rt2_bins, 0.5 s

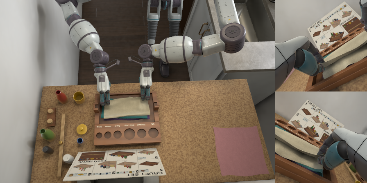R 764 -428 61, 53 4 -85, 85 2 53, 0, tips 21 51 150, 29 68 153, 6 68 152. L 739 -213 66, 53 2 -85, -85 -2 -53, 0, tips 21 -51 153, 30 -67 155, 6 -64 154. Base. Camera 1215 -303 1214, -40 4 -91, 3 100 3

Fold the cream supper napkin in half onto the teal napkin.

0 126 127 127 128 128 128 254 128 128 128 128 128 128 128 128 128 124 128 127 128 128 128 255 128 128 128 128 128 128 128 128 128 128 128 128
